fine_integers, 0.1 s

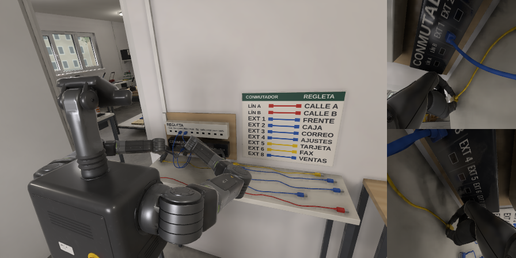R 609 -137 865, -8 -48 -88, 98 -19 1, 1, tips 14 36 124, 16 59 126, 6 44 70, -10 40 62, -21 40 56. L 619 229 864, 11 45 -88, -99 -5 -14, 2, tips 11 -33 124, 16 -56 125, 6 -44 70, -10 -40 62, -21 -39 55. Base. Camera -258 -414 1456, 84 40 -36, 39 -92 -10
60948,-13709,86464,21299,17579,-5339,77,1355,3572,12398,1551,5931,12577,633,4367,6996,-992,4034,6201,-2079,3997,5588,61866,22933,86449,-19860,18293,3298,187,1091,-3323,12360,1646,-5615,12492,629,-4406,6990,-978,-3999,6152,-2072,-3908,5532,0,0,0

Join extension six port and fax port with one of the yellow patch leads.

60831,-13904,86201,21324,17641,-5481,0,1761,5174,11847,1852,4232,11973,633,4366,6701,-993,4035,5933,-2054,4003,5471,61839,22976,86357,-19841,18307,3340,0,1751,-5451,11630,1989,-3587,11605,629,-4406,6694,-978,-3999,5860,-1999,-3904,5408,8,2,-2
